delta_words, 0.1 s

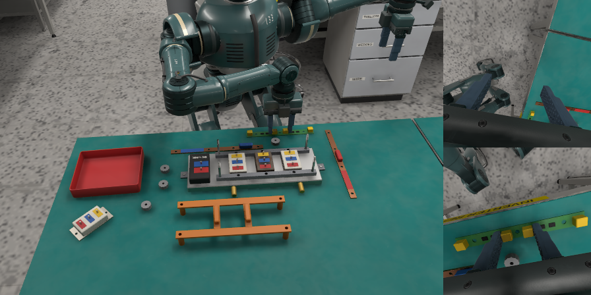R 150 762 927, 0 100 0, 100 0 4, 50. L 479 574 1058, -3 100 -1, 1 -1 -100, 80. Base. Camera 780, -3 67 74, 100 4 0

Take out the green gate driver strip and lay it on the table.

R up 3 near 1 open 11 L right 0 B500500500
